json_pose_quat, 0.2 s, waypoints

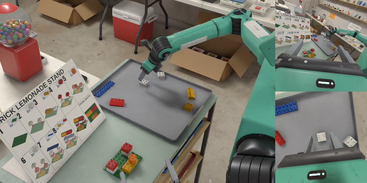R 654 -329 63, 41 -5 -91, -14 -99 -1, 55. L 326 340 328, 63 -77 -7, -75 -63 21, 110. Camera 118 803 1029, 34 -68 -65, -89 -46 1
{"right": {"position": [0.654, -0.329, 0.063], "rotation": [0.011, 0.975, -0.069, 0.213], "gripper": 0.055}, "left": {"position": [0.326, 0.340, 0.328], "rotation": [0.354, 0.690, -0.242, 0.582], "gripper": 0.110}}

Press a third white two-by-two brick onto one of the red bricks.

{"right": {"position": [0.654, -0.328, 0.064], "rotation": [0.011, 0.974, -0.069, 0.214]}, "left": {"rotation": [0.354, 0.690, -0.243, 0.583]}}
